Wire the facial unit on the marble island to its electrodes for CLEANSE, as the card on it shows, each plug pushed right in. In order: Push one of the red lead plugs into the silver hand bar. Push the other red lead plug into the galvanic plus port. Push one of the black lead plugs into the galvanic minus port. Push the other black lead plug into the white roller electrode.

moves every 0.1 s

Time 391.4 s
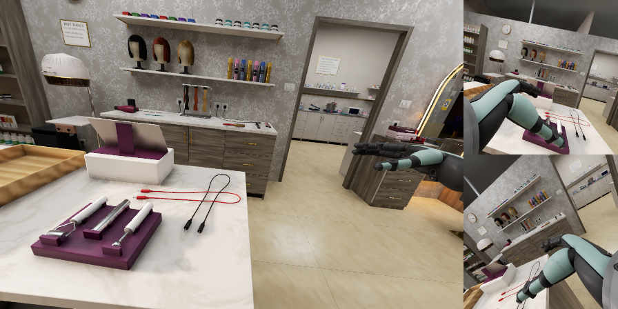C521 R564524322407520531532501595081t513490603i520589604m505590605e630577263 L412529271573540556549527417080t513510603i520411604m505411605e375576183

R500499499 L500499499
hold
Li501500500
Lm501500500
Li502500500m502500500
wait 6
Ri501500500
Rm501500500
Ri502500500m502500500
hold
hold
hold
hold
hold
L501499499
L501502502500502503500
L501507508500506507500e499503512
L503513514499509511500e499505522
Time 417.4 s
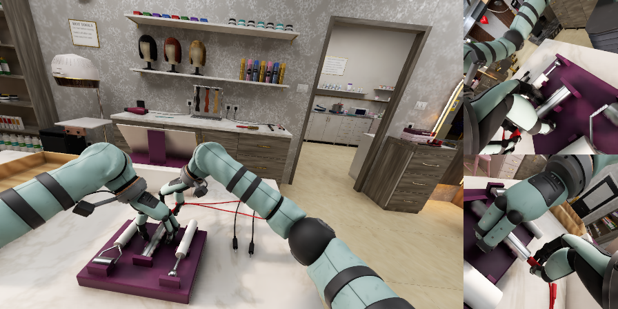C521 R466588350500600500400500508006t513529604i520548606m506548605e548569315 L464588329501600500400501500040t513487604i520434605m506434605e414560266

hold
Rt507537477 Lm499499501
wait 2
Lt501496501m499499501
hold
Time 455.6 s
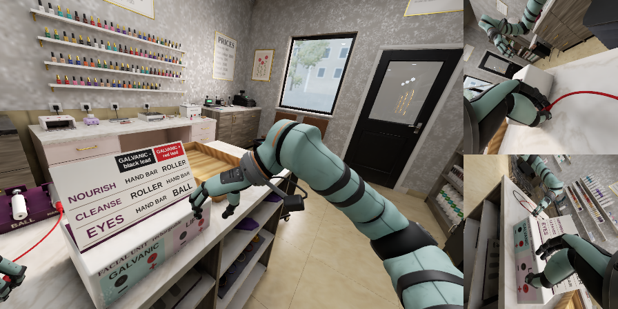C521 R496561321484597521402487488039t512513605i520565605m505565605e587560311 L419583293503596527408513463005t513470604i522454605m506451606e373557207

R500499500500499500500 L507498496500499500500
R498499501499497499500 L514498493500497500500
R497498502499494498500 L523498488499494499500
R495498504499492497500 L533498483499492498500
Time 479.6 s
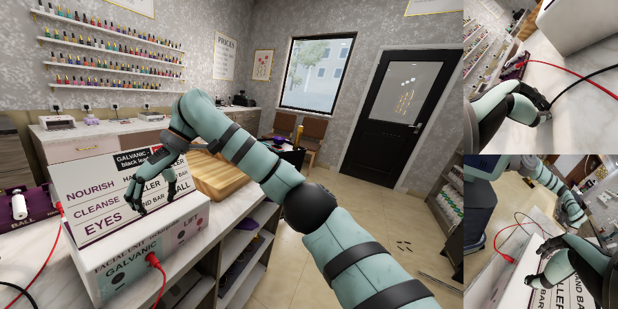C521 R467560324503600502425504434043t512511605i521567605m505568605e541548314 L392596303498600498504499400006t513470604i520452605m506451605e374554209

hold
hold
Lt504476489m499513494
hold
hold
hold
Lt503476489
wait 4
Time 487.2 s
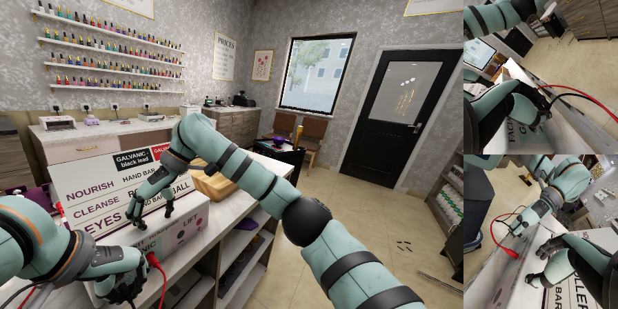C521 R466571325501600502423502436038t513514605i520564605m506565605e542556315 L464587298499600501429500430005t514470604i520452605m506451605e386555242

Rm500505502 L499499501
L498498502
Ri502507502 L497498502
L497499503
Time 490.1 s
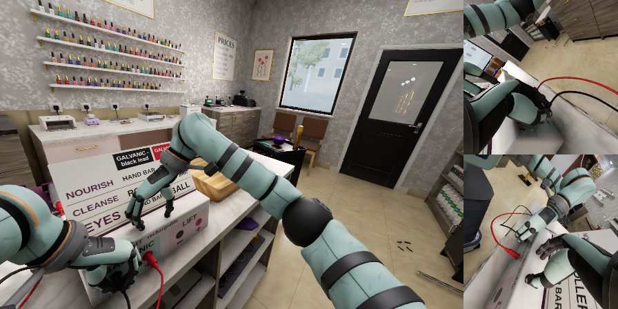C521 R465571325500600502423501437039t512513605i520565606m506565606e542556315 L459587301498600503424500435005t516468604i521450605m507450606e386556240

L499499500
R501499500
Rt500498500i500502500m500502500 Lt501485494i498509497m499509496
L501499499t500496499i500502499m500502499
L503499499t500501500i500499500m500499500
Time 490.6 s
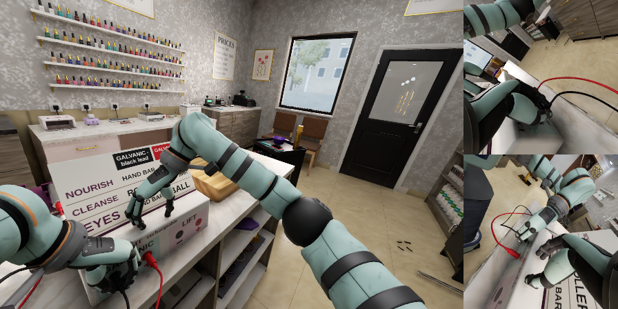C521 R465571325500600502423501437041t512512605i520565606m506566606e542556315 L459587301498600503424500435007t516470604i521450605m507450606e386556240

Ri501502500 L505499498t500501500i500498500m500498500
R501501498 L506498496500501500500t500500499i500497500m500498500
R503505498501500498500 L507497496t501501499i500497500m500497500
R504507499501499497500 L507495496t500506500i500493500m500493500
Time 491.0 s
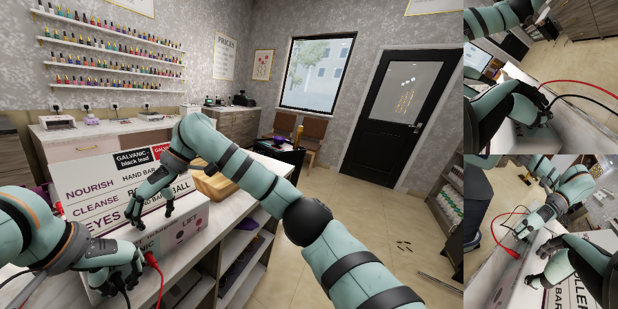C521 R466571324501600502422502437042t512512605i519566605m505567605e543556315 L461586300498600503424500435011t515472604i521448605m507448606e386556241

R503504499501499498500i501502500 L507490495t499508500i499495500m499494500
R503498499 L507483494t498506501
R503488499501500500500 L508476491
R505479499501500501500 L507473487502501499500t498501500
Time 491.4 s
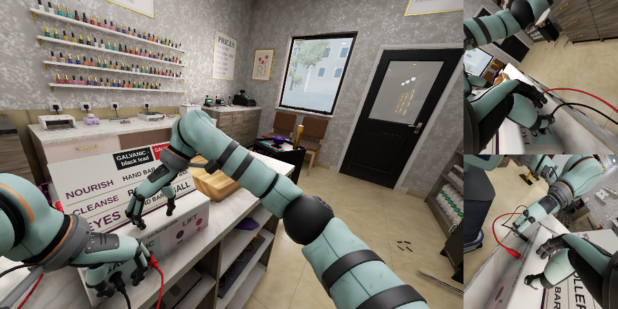C522 R466569324502600503423503437043t512512605i520568605m505567605e543554314 L464580297498600503424500435024t514479605i520443605m506442606e387551241

R510476500502501502500i500499500 L504472483504502498500
R517478503503502504500 L498474481505502498500t499500500
R527484507506504506500 L492479482506502499500
R537491511508505507500 L487484485506503499500
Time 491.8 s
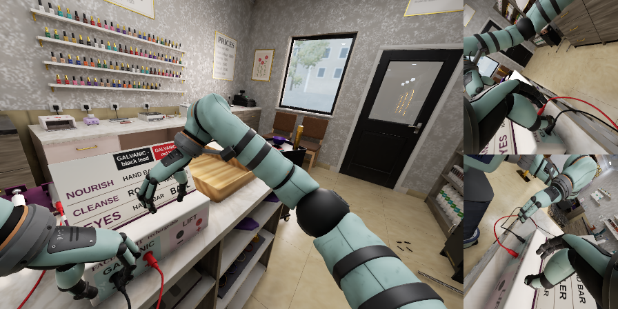C521 R474560327496600508420502440043t512512605i520567605m506567605e551552316 L463569290500599511422507438024t513479604i520443605m506442606e384546235

R545495514509505508500 L482487489504503500500m499500500
R550498516510506508500 L478490492502503500500
R551501517510507507500 L475492495501503501500
R549503518508508505500 L473494497500503502500
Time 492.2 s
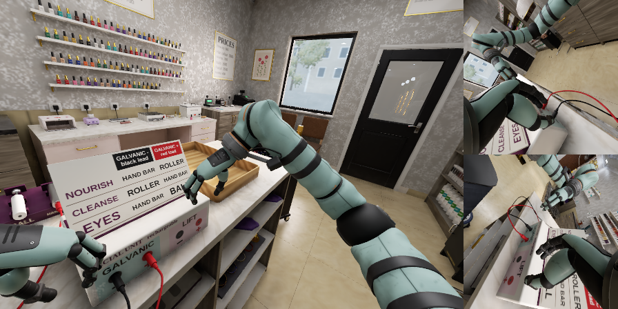C521 R494559334485596524415500447043t512511605i520567605m506567605e573557315 L453565287501599516419510442024t513479605i520443605m505442606e379546224

R547505521505510504500 L472495498500503502500
R546507524503511502500 L473495498501503503500
R545509525501511500500e526510489 L474495498502503503500
R544510526500511500500e522509489 L475495498503504503500
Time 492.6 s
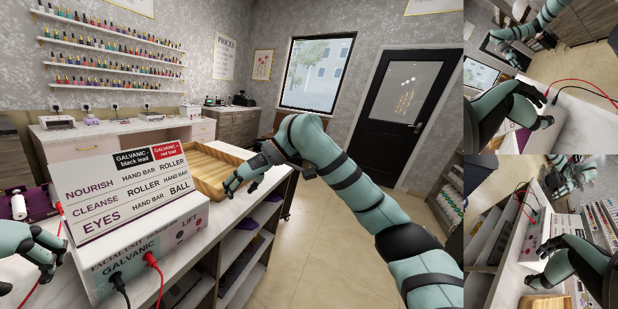C521 R514563345486594532408499462043t512511605i520567605m506567605e590562309 L440563286498598518416508446024t513479605i520443605m505442606e376546216

R543510527500511499500 L475496499505505504500
R541509526501509498500 L477496498506506505500
R536507523501507499500 L480496498505505504500
R529505520501505499500 L483497498504504503500
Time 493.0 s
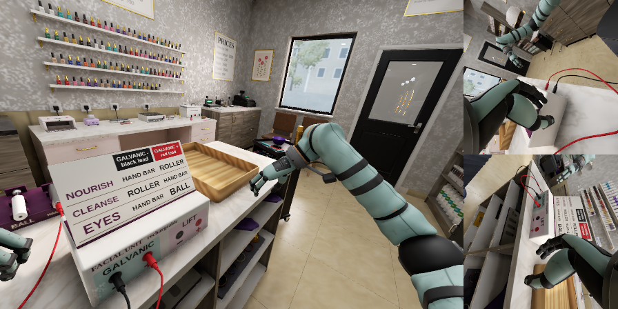C521 R532567357491594534403499475043t512511605i520567605m506567605e598564305 L430562286494596526411507454024t513479605i520443605m505442606e375547209

R520504514501503498500 L489498498503503502500
R512502508501502499500 L493498499502502502500
R505500503
hold
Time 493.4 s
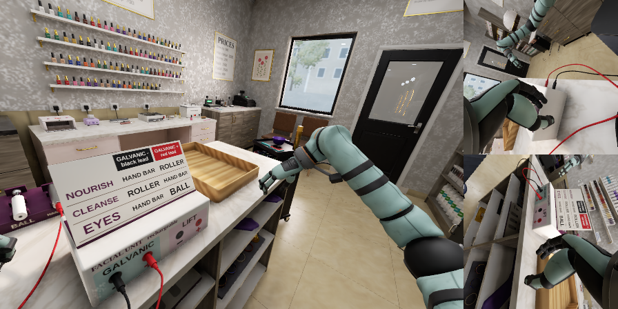C521 R538569362493593535402501478043t512511605i520567605m506567605e600564304 L426561286493596529410506457024t513479605i520443605m505442606e374547207

hold
R500498498
hold
L500499498
L499499497
hold
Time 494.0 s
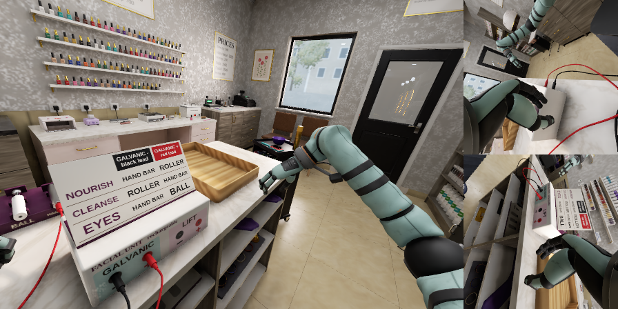C521 R538569362493593535402501478043t512511605i520567605m506567605e600564304 L426561286493596529410506457024t513479605i520443605m505442606e374547207

hold
hold
B497504499
B491512495
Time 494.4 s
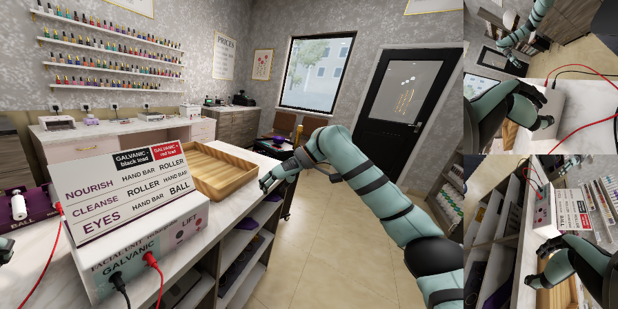C522 R538570362493594535402501478043t512511605i520567605m506567605e599563303 L426561285493596528410506457024t513479605i520443605m505442606e374547206

B483523490
B476533486
B470540483
B466545481
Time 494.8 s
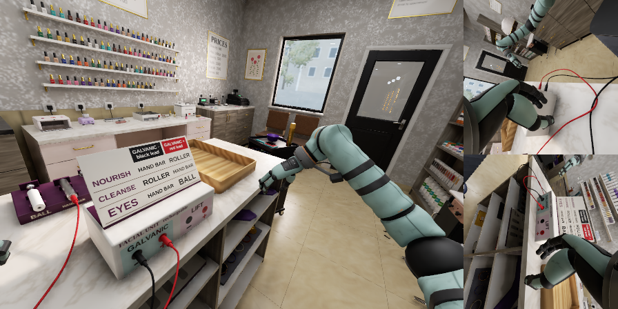C521 R538569361493593535402501478043t512511605i520567605m506567605e600563307 L426561285493596529410506457024t513479605i520443605m505442606e376547207

B464549480
B465549480
B466546481
B470541483
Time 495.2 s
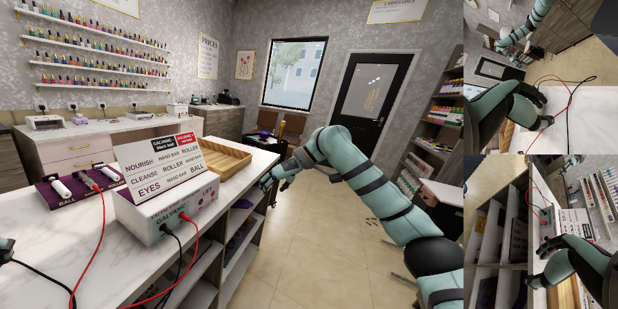C521 R538569362493593535402501478043t512511605i520567605m506567605e601564307 L426562286493596529410506457024t513479605i520443605m505442606e376547209

B475534485
B481525489
B489514494
B497506498
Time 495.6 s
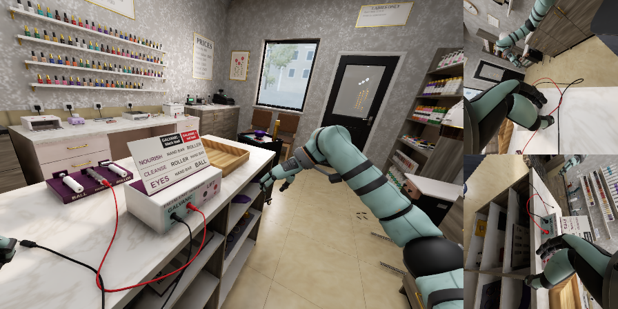C521 R538569363493593535402501478043t512511605i520567605m506567605e600564306 L426562287493595529410506457024t513479605i520443605m505442606e375547209

B501504497
B501509494
B500515491
B500521487
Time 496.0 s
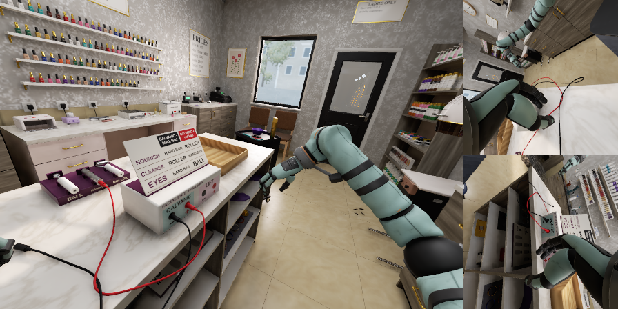C522 R538569362493593535402501478043t512511605i520567605m506567605e599564304 L426561285493596528410506457024t513479605i520443605m505442606e374547205

B500527483
B501533480
B501537478
B501542474
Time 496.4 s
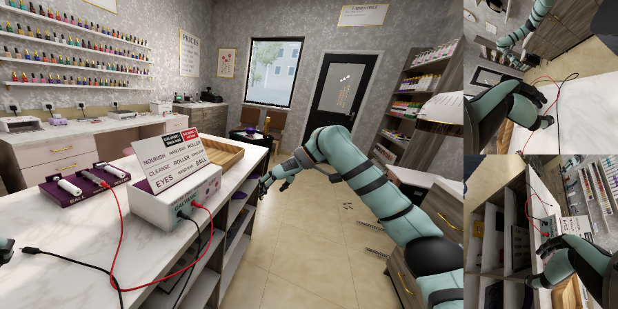C521 R538569362493593535402501478043t512511605i520567605m506567605e600564305 L426561286493596528410506457024t513479605i520443605m505442606e376547206

B501547471
R499497497 B502551469
B502554467
B502558464
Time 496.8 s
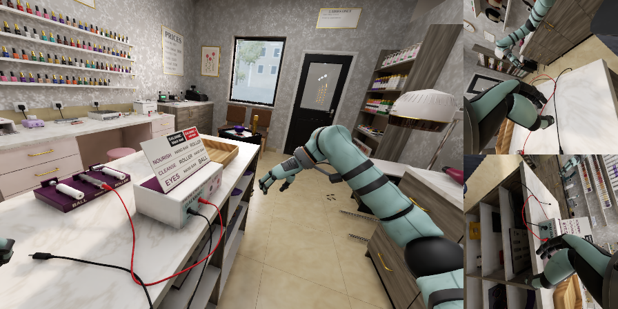C521 R538569362493593535402501478043t512511605i520567605m506567605e601564306 L426561286493596529410506457024t513479605i520443605m505442606e377547206

B502562462
B503565460
B503567459
B503568458
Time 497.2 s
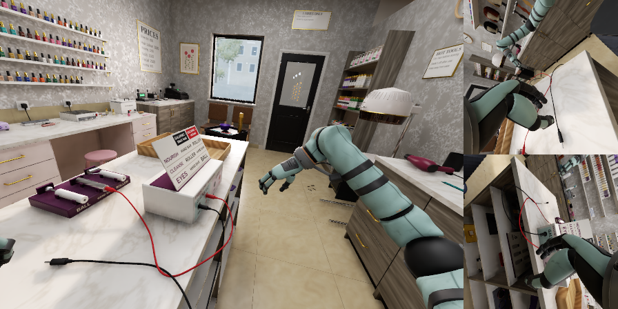C521 R538569362493593535402501478043t512511605i520567605m506567605e601564307 L426561286493596529410506457024t513479605i520443605m505442606e377547206

B503570457
B503571456
B503572455
B503572455
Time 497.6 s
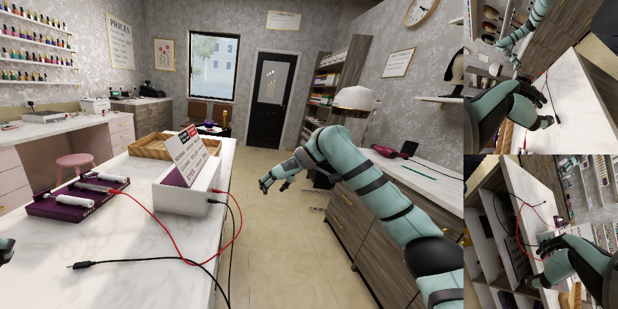C521 R538569362493593535402501478043t512511605i520567605m506567605e601564307 L426561286493596529410506457024t513479605i520443605m505442606e378547206

B503572456
B503572456
B503570457
B503569458
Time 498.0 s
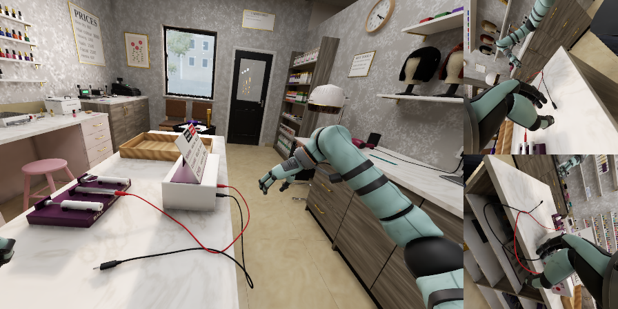C521 R538569362493593535402501478043t512511605i520567605m506567605e601564307 L426561286493596529410506457024t513479605i520443605m505442606e378547206

B503566459
B503564461
B503561463
B502557464
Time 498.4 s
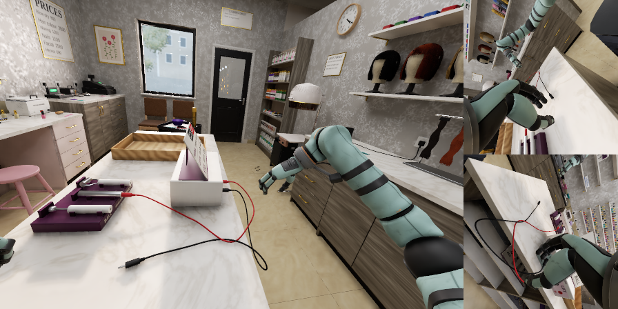C521 R538569362493593535402501478043t512511605i520567605m506567605e601564306 L426562286493596529410506457024t513479605i520443605m505442606e377547206

B502553467
B502550470
B501546472
B501541475
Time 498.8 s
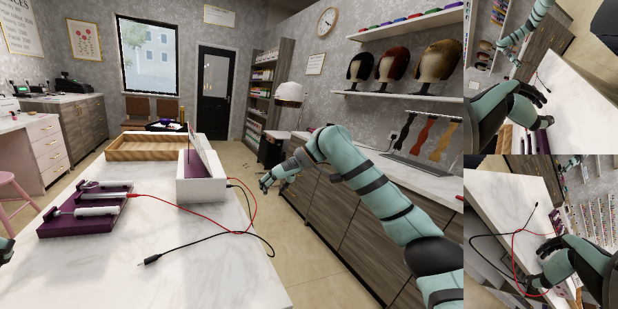C521 R538569362493593535402501478043t512511605i520567605m506567605e601564306 L426562286493596529410506457024t513479605i520443605m505442606e377547206

B501536478
B501530481
B500525484
B500520488
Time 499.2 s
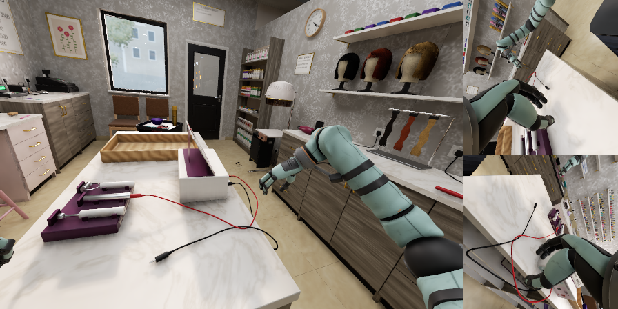C521 R538569362493593535402501478043t512511605i520567605m506567605e601564305 L426562286493596529410506457024t513479605i520443605m505442606e376547206

B500514491
B500508495
B500504498
B500504497
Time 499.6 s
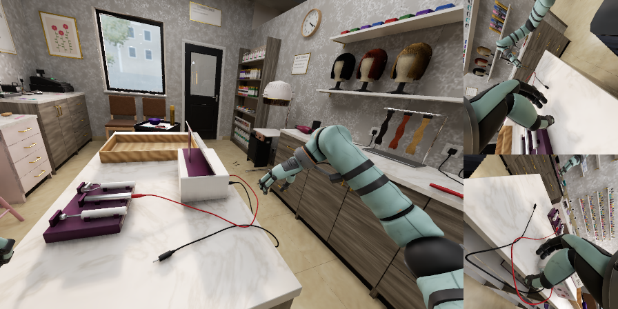C521 R538569362493593535402501478043t512511605i520567605m506567605e600564304 L426561286493596529410506457024t513479605i520443605m505442606e374547206

B500508493
B500514489
B499520485
B499525480
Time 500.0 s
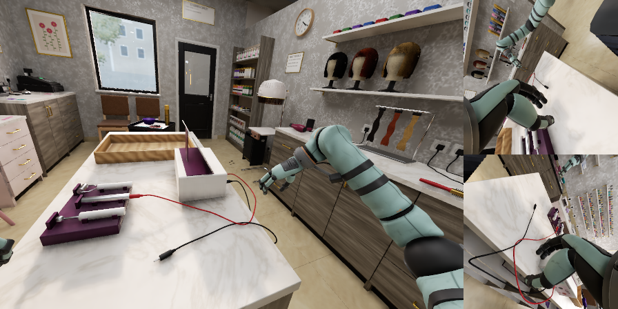C521 R538569362493593535402501478043t512511605i520567605m506567605e599564305 L426561286493596529410506457024t513479605i520443605m505442606e375547205

B499530476
B499536472
B499541468
B499545464
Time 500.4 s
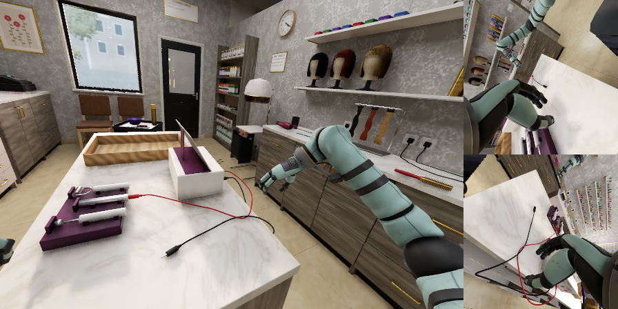C521 R538569362493593535402501478043t512511605i520567605m506567605e600564306 L426561286493596529410506457024t513479605i520443605m505442606e376547205

B499549461
B499553458
B500557455
B500561452
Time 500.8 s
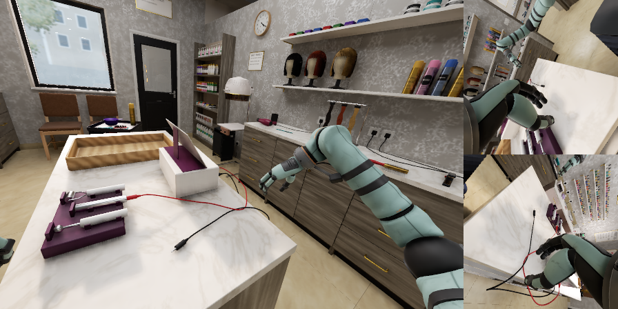C521 R538569362493593535402501478043t512511605i520567605m506567605e600564307 L426561286493596529410506457024t513479605i520443605m505442606e376547205

B500564450
B500566448
B500568446
B499569445
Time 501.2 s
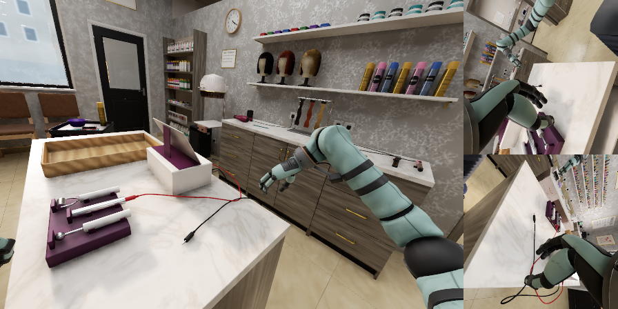C521 R538569362493593535402501478043t512511605i520567605m506567605e600564307 L426561286493596529410506457024t513479605i520443605m505442606e377547205

B500571444
B500572443
B500572443
B500572443
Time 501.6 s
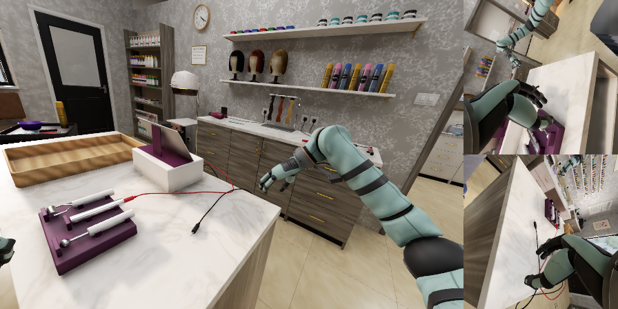C521 R538569362493593535402501478043t512511605i520567605m506567605e601564308 L426561286493596529410506457024t513479605i520443605m505442606e378547206

B500572443
B500571444
B500569446
B500568447
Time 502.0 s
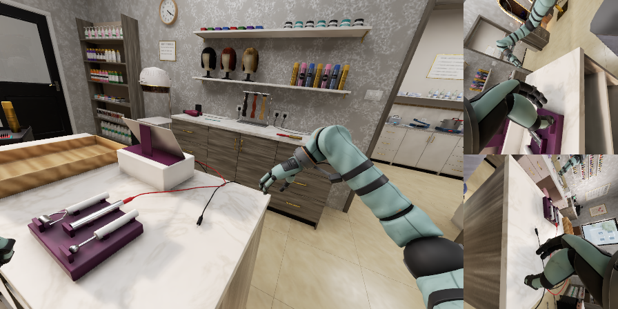C521 R538569362493593535402501478043t512511605i520567605m506567605e601564308 L426561286493596529410506457024t513479605i520443605m505442606e377547206

B500566448
B500563450
B499560453
B499556455
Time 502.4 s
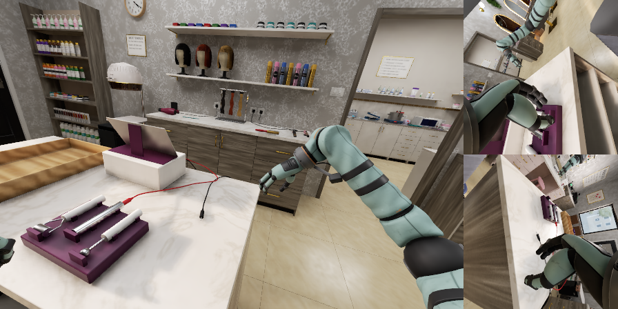C521 R538569362493593535402501478043t512511605i520567605m506567605e601564307 L426562286493596529410506457024t513479605i520443605m505442606e377547206

B500553458
B500549462
B499544465
B499539468
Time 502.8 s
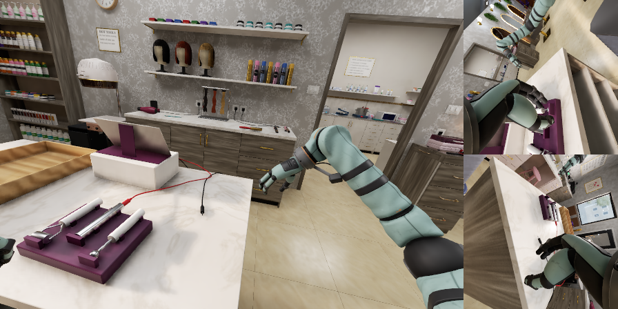C521 R538569362493593535402501478043t512511605i520567605m506567605e601564306 L426562286493596529410506457024t513479605i520443605m505442606e377547206

B499535472
B499530477
B499525481
B499519485
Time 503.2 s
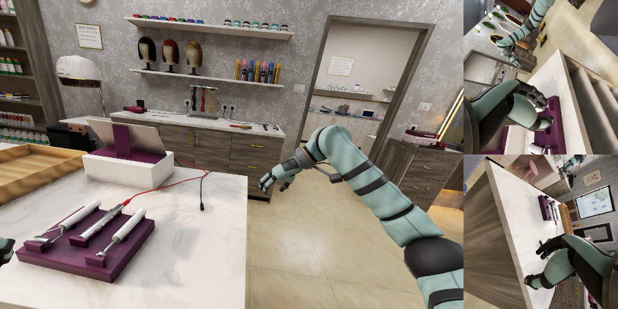C521 R538569362493593535402501478043t512511605i520567605m506567605e600564305 L426562286493596529410506457024t513479605i520443605m505442606e376547206

B500513489
B500508494
B500504497
B504507497
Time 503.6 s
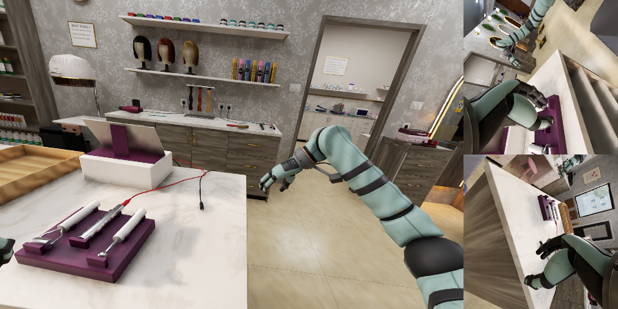C521 R538569362493593535402501478043t512511605i520567605m506567605e600564304 L426561286493596529410506457024t513479605i520443605m505442606e374547206

B511517494
B517529490
B523538486
B528546484
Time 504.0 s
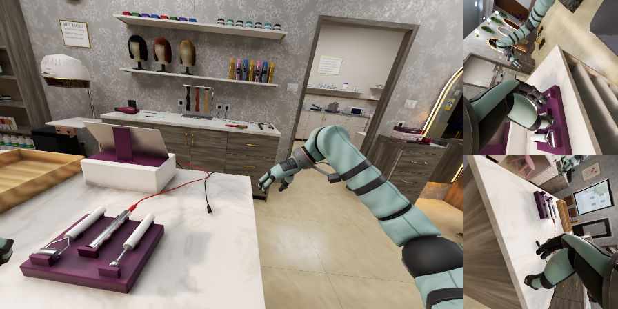C521 R537569362493593535402501478043t512511605i520567605m506567605e600564305 L425561286493596529410506457024t513479605i520443605m505442606e376547205

B530551482
B531552481
B532551481
B530549482
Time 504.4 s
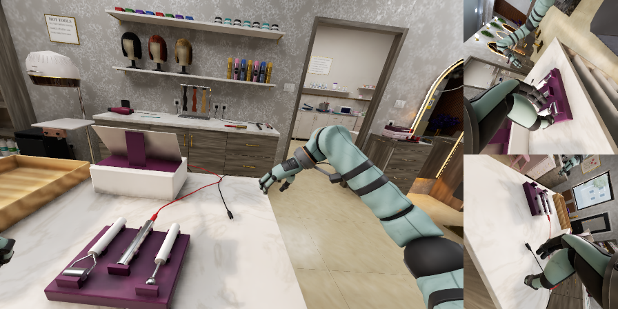C521 R538569362493593535402501478043t512511605i520567605m506567605e602564304 L426561286493596529410506457024t513479605i520443605m505442606e378547205

B527544484
B522537486
B516528490
B510517494
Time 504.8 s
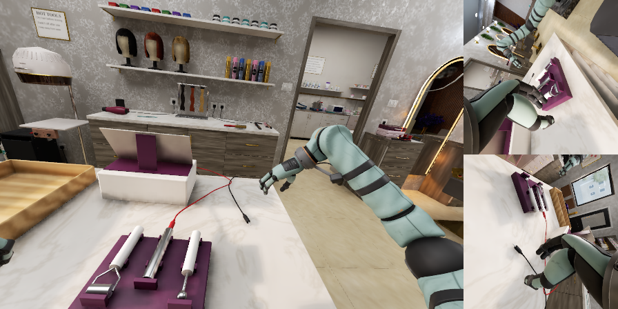C521 R539569362493593535402501478043t512511605i520567605m506567605e602563303 L427562285493596529410507457024t513479605i520443605m505442606e377547206

B504506498
hold
hold
hold
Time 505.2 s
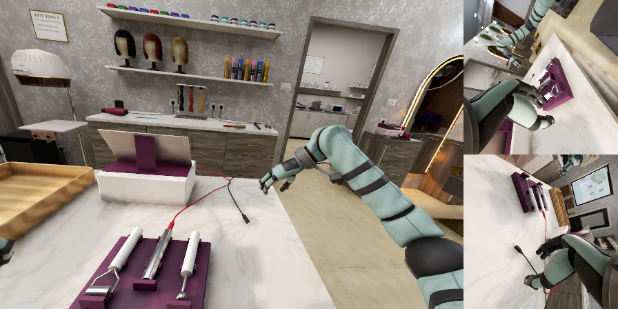C521 R538569362493593535402501478043t512511605i520567605m506567605e599564304 L426561286493596529410506457024t513479605i520443605m505442606e373547206

hold
hold
hold
hold
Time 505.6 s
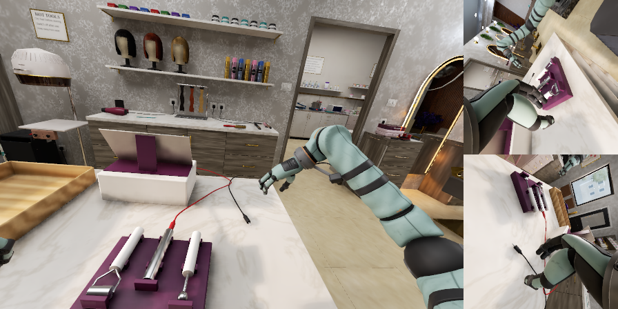C521 R538569362493593535402501478043t512511605i520567605m506567605e600564304 L426561286493596529410506457024t513479605i520443605m505442606e374547206

hold
hold
R495502498499499500500t500503500i500497500m500496500
R489506497498497499500t500505500i500495500m500495500
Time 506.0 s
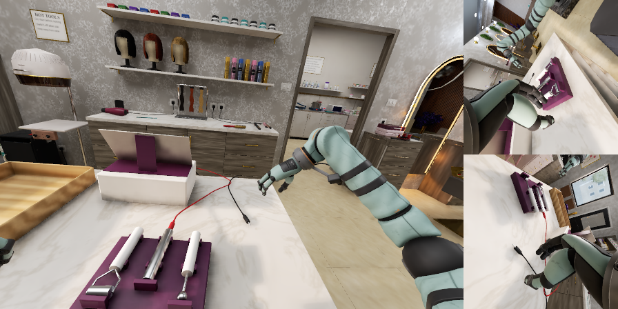C521 R537570362493594534403501477040t512513605i520566605m506565605e599564304 L426561286493596529410506457024t513479605i520443605m505442606e374547207

R481511495496494498500i500495500m500495500
R474516494494492498500t500505500i500495500m500495500
R472518493494492498500t500504500i500495500m500495500
R472517493494492498500t500504500
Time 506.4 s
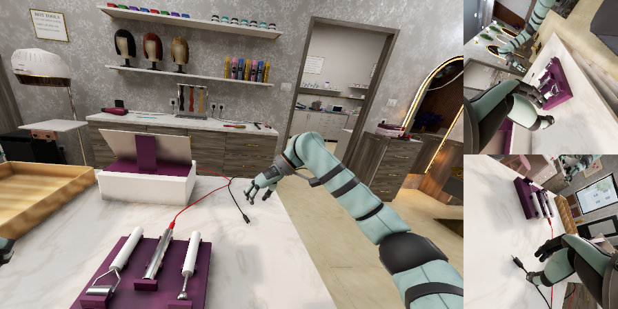C521 R526578359493597525406502466029t513518605i520559605m505559605e592566308 L426561286493596529410506457024t513479605i520443605m505442606e374547206

R479513494496494498500t500505499m500497499
R487507496498496499500t501517495i499491498m500491497
R495503497t500503499i500498499m500498499
R499500498t500497501i500501500m500502501
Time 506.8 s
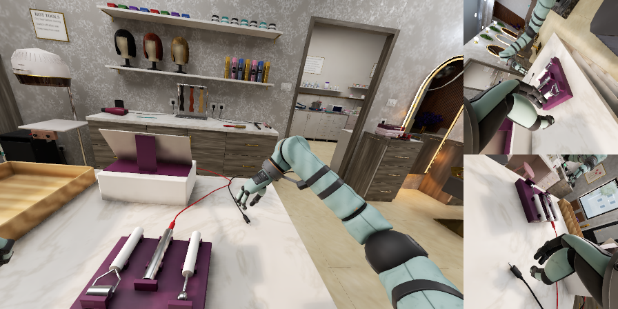C521 R521582358493597521408502461014t513527603i520554604m506554604e586568310 L426561286493596529410506457024t513479605i520443605m505442606e374547206

R500498499500500500500
hold
hold
R501504501497500499500
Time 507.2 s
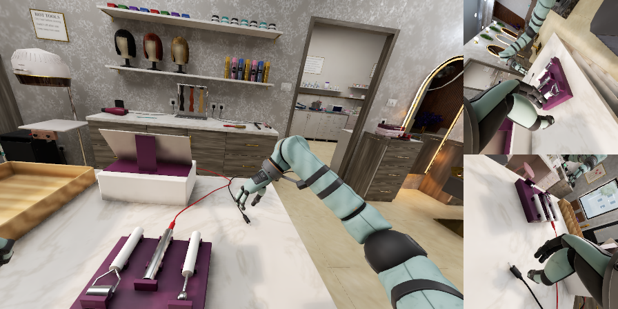C521 R520582358493598520408502460024t513521604i520557605m506558605e586568310 L426561286493596529410506457024t513479605i520443605m505442606e374547206

R501511504493500498500
R500518506489500497500
R500523508487500496500
R500522506490500496500
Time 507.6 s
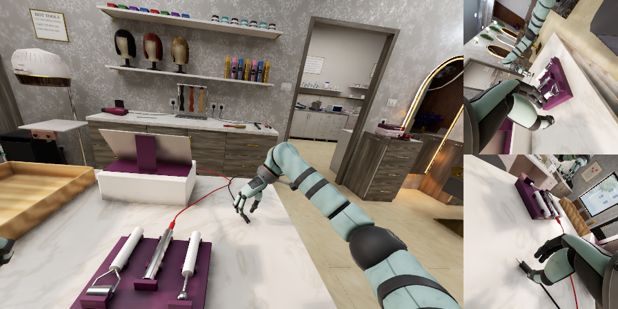C521 R521591361498600503408500460024t513521604i520557605m506558605e580568313 L426561286493596529410506457024t513479605i520443605m505442606e374547206

R500518503494500498500
R500512500498500499500
R501506499
R501502499500500500500
